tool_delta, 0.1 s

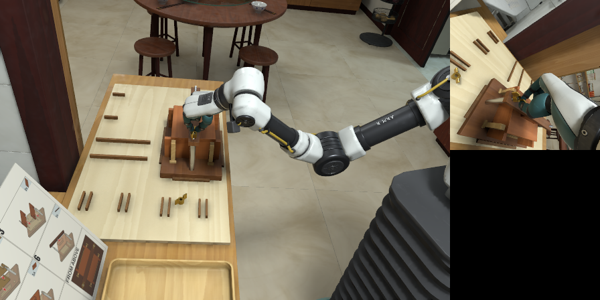R -19 604 826, -6 93 37, -100 -8 5, 0, tips 15 40 124, 17 55 126, 7 45 62, -10 43 56, -22 41 51. Base. Camera 777, 7 63 77, 99 -10 0

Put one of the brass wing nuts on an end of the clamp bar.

R501500503501500500500t500496500i499503500m500500500r500500500l500500501 B500500500
